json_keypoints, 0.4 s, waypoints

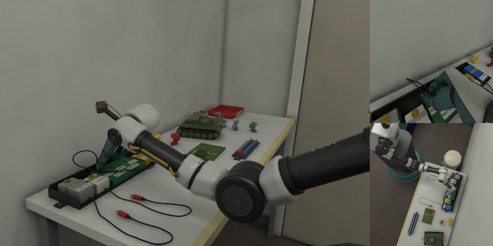R 773 -250 54, 42 35 -84, 64 -77 0, 1, tips 15 35 124, 16 57 126, 6 44 74, -10 40 65, -21 39 59. Base. Camera 190 318 406, 46 -85 -27, -88 -48 3
{"arm": {"points": [723.1, -291.9, 154.9, 766.5, -242.3, 54.1, 779.7, -258.3, 54.0], "thumb": [15.1, 35.0, 124.4], "index": [15.8, 57.5, 125.5], "middle": [5.8, 43.9, 73.7], "ring": [-10.1, 40.3, 65.5], "little": [-21.2, 39.2, 59.1]}, "base": [0.0, 0.0, 0.000]}

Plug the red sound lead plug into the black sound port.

{"arm": {"points": [723.3, -291.4, 154.3, 766.8, -242.0, 53.5, 779.8, -257.7, 53.4], "thumb": [16.0, 48.8, 119.6], "index": [17.8, 45.6, 121.1], "middle": [6.6, 44.0, 68.2], "ring": [-10.0, 39.8, 60.2], "little": [-20.0, 39.1, 54.9]}, "base": [-0.2, 0.3, 0.000]}
